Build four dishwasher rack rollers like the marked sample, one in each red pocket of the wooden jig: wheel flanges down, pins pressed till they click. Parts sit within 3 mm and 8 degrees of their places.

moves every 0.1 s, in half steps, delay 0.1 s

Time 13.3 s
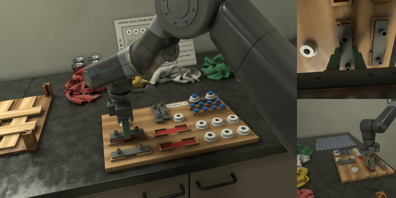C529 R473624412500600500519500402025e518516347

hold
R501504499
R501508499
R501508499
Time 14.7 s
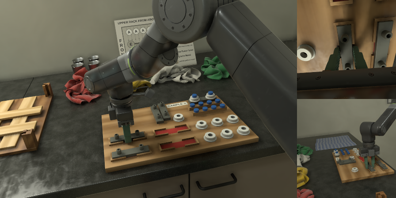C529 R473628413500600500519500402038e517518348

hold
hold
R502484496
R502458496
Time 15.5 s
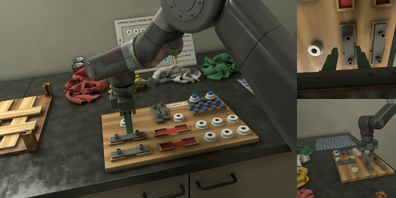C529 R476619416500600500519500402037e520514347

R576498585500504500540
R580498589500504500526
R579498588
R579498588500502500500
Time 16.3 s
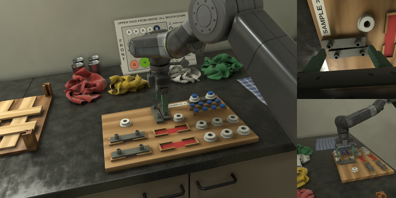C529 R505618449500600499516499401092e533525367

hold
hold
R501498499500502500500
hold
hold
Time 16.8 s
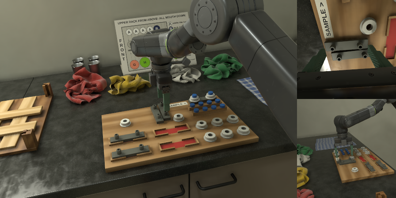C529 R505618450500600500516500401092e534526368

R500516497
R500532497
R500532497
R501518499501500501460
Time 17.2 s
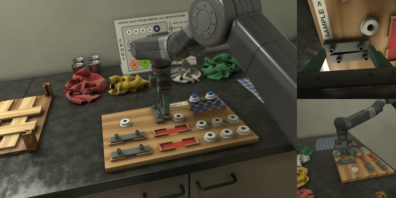C529 R505622450500600499515499401092e533528369

R503508497501500501460
R503502497500500500460
R501498499500500500460
R501498499500500500490
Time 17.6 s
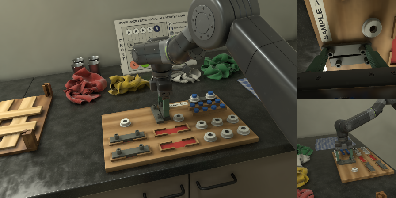C529 R505625450500600500515500401081e533529369

R501498499500500500490
R503494497500500500490
R502472496
R502450496500502500500
R502450487500516500500
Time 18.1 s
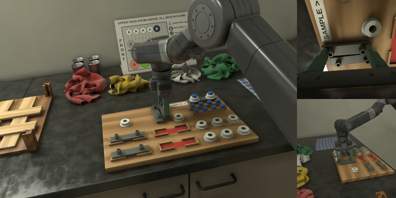C529 R505623450500600500515500401081e533528369

R506466476500532500500
R508484461500554500500
R510492448500574500500
R512496441500582500500
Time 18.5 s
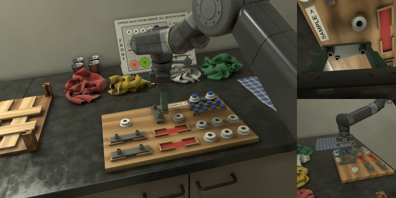C529 R506616445500600500492500400081e535520364

R512498441500582500500
R512498441500584500500
R509498441500584500500
R509502441500584500500
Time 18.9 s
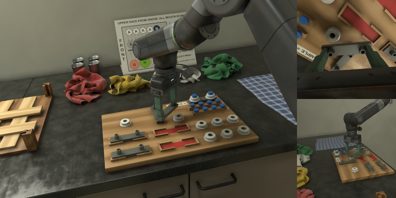C529 R508616433500600500435500424081e536511357

R512508444497580500500
R511522455499564501500
R507532469500544500500
R504522483500522500500
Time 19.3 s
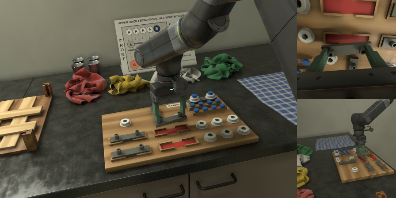C529 R510618422500600500404500471081e537505351

R502506493
hold
hold
R501504499
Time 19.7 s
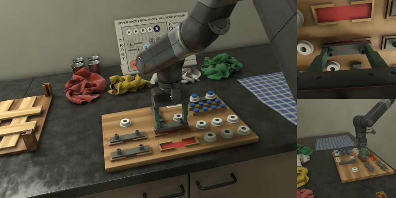C529 R510621420500600500402500480081e537506351

R501508499
R501508499
R503506497
R503508497
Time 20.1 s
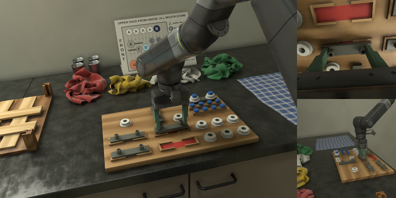C529 R510623420500600500402500480081e536506352

R501510499
hold
hold
hold
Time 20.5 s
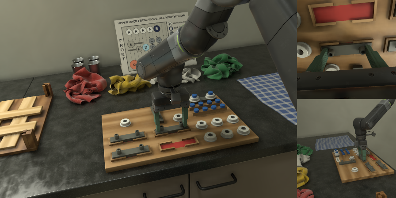C529 R510625420500600500402500480081e536507353

R503500497500502500514
R503498497500502500511
R502498496500500500500
hold
R500494500
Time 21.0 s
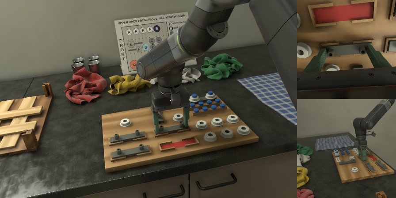C529 R510625420500600500402500481095e536507353

R500476503
R497460511500500500460
R484464539500500500460
R466482568501500501465
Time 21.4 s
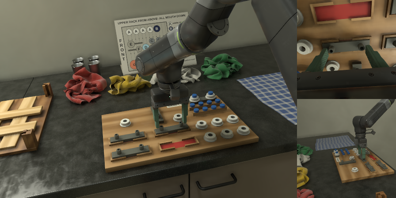C529 R510620421500600500402500481074e537506352

R447500588
R444506590
R459504574
R479496551
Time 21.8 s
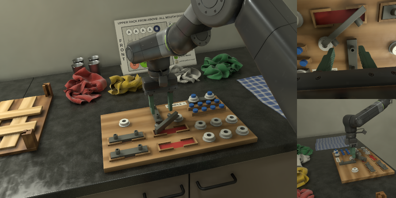C529 R501619438501600500402501480051e532518361

R493496525
hold
hold
hold
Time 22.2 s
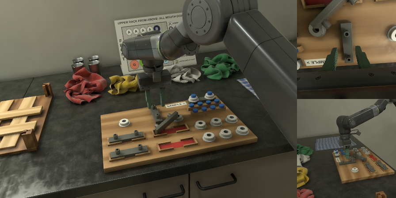C529 R498618446500600500402500480039e530525365

hold
hold
R499522499
R495544497
R496546498
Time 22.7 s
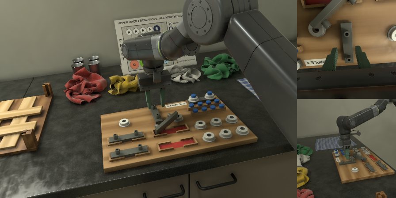C529 R498620446500600500402500481039e530526365

R499528499500500500461
R503512497
hold
hold
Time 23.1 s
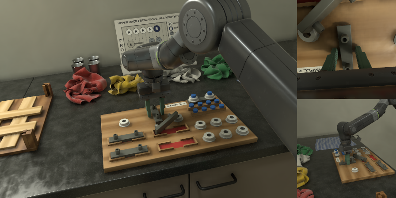C529 R497628445500600500402500481033e529529367

hold
hold
R503492497500502500500
R506470486500512500500
R511450474500526500500
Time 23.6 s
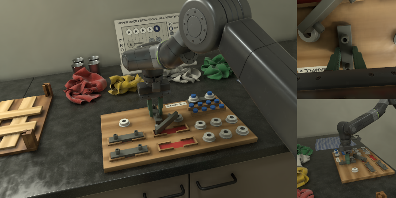C529 R498627445500600500402500482025e529529367

R518452454501546501500
R525468438500562500500
R527482428500570500500
R528492427500572500500
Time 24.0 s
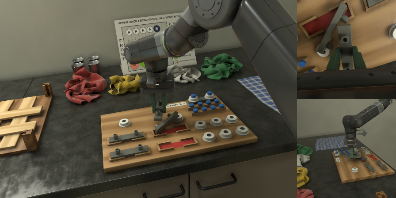C529 R502618435500600501402500519025e532517360

R528498427499572501500
R528498427497572500500
R528498427499574499500
R530498428500574500500
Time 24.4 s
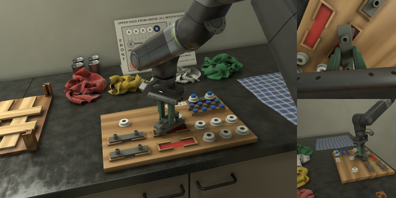C529 R507618419500600500426500567025e536506351

R530502428500572500500
R527510431500568500500
R520524447500552500500
R515532465500536500500
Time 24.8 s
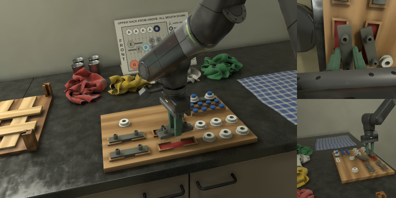C529 R512620404500600500469500595025e539498343

R508522482500518500500
hold
hold
R501498499
R501500499
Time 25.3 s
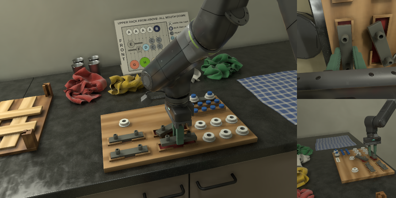C529 R514624401500600500480500598025e538498342

R501504499
R501508499
R501508499
R501508499
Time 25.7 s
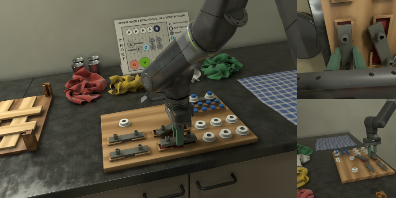C529 R513625402500600500480500598025e538499343

R501508499
R503510497
hold
hold
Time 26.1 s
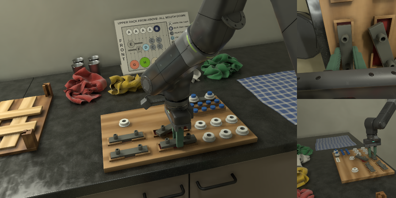C529 R513627402501600501480500598025e537499344

R502502496
R499500496
hold
R500500500
R503504500
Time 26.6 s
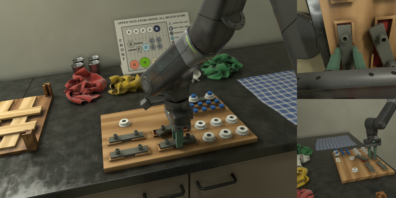C529 R513627401501600500480500598025e537499343

R504508499
hold
R506506497
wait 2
R502502496
R500500494
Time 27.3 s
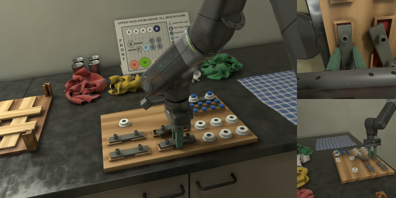C529 R513627402500600501480499598025e537500344

R500500497
R501500501
R503504500
R506508497
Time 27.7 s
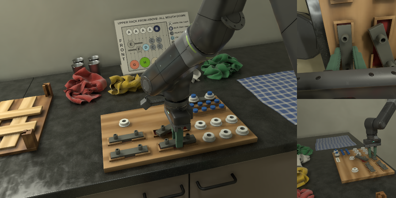C529 R513627402501600500480500598025e537500344

hold
R506506497
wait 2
R503502495
R500500494
R500500497
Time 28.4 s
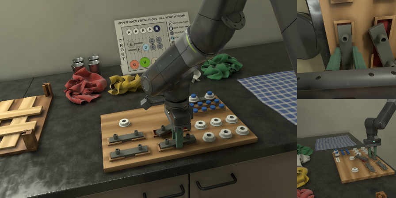C529 R513627401500600501480499598025e537499343

R500500500
R503504500
R504508499
R506506497
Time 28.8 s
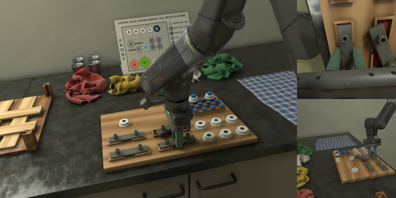C529 R513627402500600500480500598025e537500344

hold
R506504497
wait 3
R502502496
R500500494
R500500497
R500500500
R503504500
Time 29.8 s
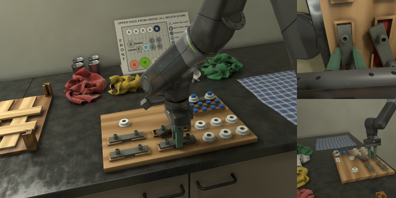C529 R513627401500600500480500598025e537499343

R504508499
R506506497
hold
R506504497
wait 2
R500500497
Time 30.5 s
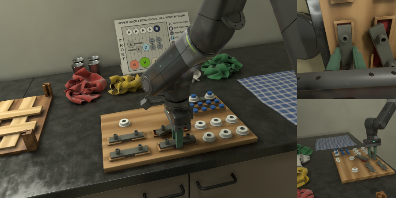C529 R513627402500600501480499598025e537499343

R497496497
hold
R497498497500502500500
R500504497
R501508499
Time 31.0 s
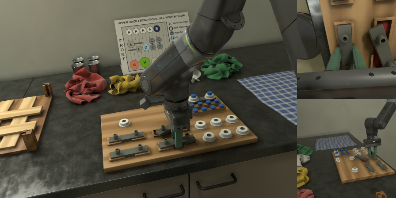C529 R512627401500600500481500598025e537500343

hold
R501502499
hold
hold
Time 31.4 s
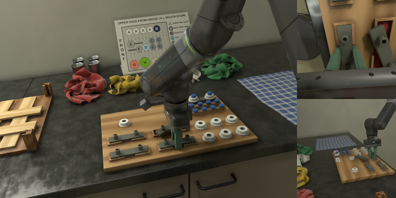C529 R512628401500600500481500598025e536500344

R501500499500500500515
R501500499500500500512
hold
hold
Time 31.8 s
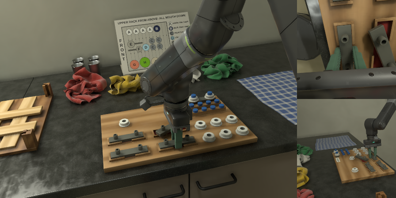C529 R512628401500600500481500598026e536500344

hold
hold
R501482501500498500500
R501456507500494500500
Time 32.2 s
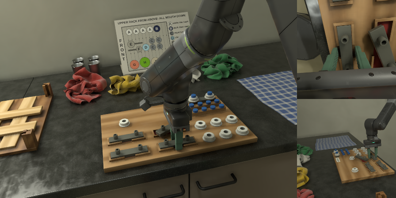C529 R512628401500600500481500598037e536500344

R497446532500478500500
R492454572500454500500
R489476587500446500503
R493496576500452500500
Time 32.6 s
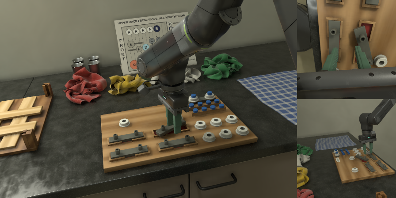C529 R511618412500600500459500591037e538499345

R494502548501468501500
R499500520
R501498501500498500503
hold
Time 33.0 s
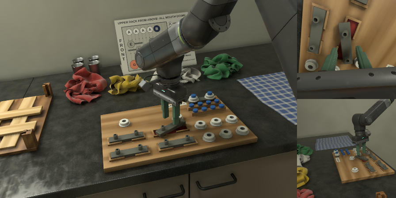C529 R510618421500600500442500582040e537505351

hold
hold
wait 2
R501518499
R501536499
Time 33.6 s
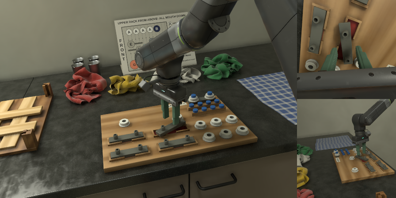C529 R510619421500600500442500582040e537505351

R501536499
R500524497501498501460
R502510496
hold
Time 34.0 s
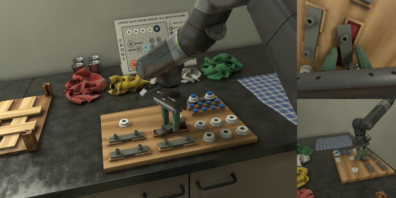C529 R510626421500600500441500581040e536508353

hold
hold
hold
R501496499500502500500
R501488499500504500500
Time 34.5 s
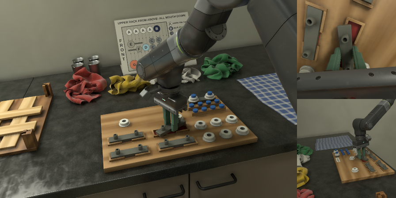C529 R510626421500600500442500581025e536508353

R501480499500512500500
R500482494501534499500
R499492493500552500500
R498502491500552500500
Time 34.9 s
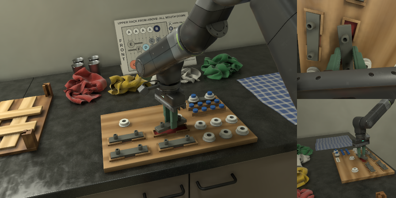C529 R509623420500600500457500590025e536507352

R499506496500540500500
R500504497500522500500
hold
hold
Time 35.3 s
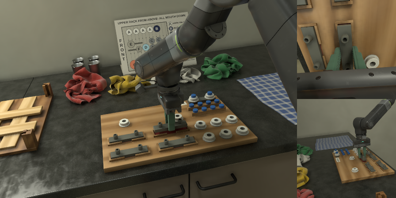C529 R509624420500600500480500598025e535507352

R502502496
R500508497
R501508499
R501506499
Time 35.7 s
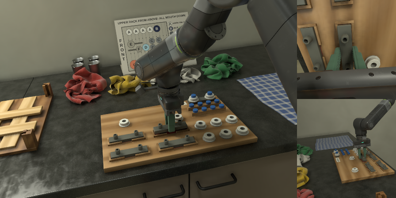C529 R509625420500600500480500598025e535508353

R503506497
R501508499
R501506499
hold
